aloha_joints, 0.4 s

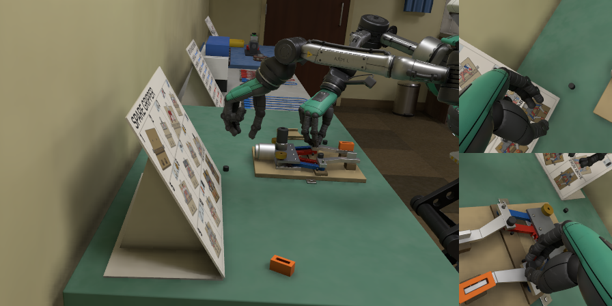R joints 124 46 -114 119 78 -45 41, 493 -45 58, -1 1 -100, 77 64 0, 6, tips 15 36 124, 23 56 125, 6 57 125, -10 43 56, -22 42 51. L joints 117 33 -102 65 103 -55 1, 701 145 135, 0 0 -100, -86 51 0, 25, tips 15 -27 124, 24 -67 125, 6 -67 125, -10 -40 66, -21 -39 60. Torso joints 180. Base. Camera 745 1142 446, -1 -94 -35, -100 -1 5
[2.042, 0.576, -1.784, 1.136, 1.798, -0.957, 0.009, 0.26, 0.015, -0.027, 0.124, 0.024, -0.067, 0.125, 0.006, -0.067, 0.125, -0.010, -0.040, 0.066, -0.021, -0.039, 0.060, 2.169, 0.804, -1.984, 2.073, 1.354, -0.787, 0.708, 0.06, 0.015, 0.036, 0.124, 0.023, 0.056, 0.125, 0.006, 0.057, 0.125, -0.010, 0.043, 0.056, -0.022, 0.042, 0.051, 0.180, 0.000, 0.000, 0.000]

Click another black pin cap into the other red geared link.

[2.103, 0.705, -1.860, 1.286, 1.641, -0.947, 0.322, 0.32, 0.015, -0.024, 0.124, 0.024, -0.070, 0.125, 0.006, -0.070, 0.125, -0.010, -0.040, 0.066, -0.021, -0.039, 0.060, 2.162, 0.805, -1.987, 2.073, 1.344, -0.783, 0.711, 0.10, 0.015, 0.034, 0.124, 0.023, 0.058, 0.125, 0.006, 0.060, 0.125, -0.011, 0.044, 0.056, -0.021, 0.041, 0.051, 0.180, 0.000, 0.000, 0.000]
